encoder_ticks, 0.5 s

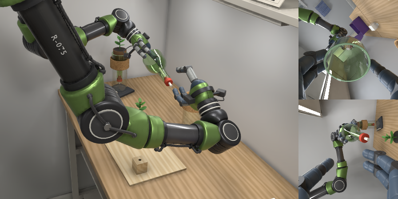R joints 5 17 58 125 -104 78, 544 -31 347, 1 100 -5, 5 -5 -100, 50, tips 0 -34 145, 12 33 147, -12 33 147. L joints 24 14 84 55 -84 -141, 568 204 328, 1 -98 -19, 77 13 -63, 67, tips 0 41 145, 12 -43 146, -12 -43 146. Torso joints 842. Camera 47 -803 778, 40 78 -48, 90 -43 5
2100,2239,2706,3472,861,2931,50,0,-34,145,12,33,147,-12,33,147,2324,2205,3001,2676,1095,439,67,0,41,145,12,-43,146,-12,-43,146,842

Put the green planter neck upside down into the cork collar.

2103,2239,2707,3471,859,2933,50,0,-33,145,12,33,147,-12,34,147,2247,2226,3095,2441,1180,420,53,0,5,134,12,-10,139,-12,-9,139,842
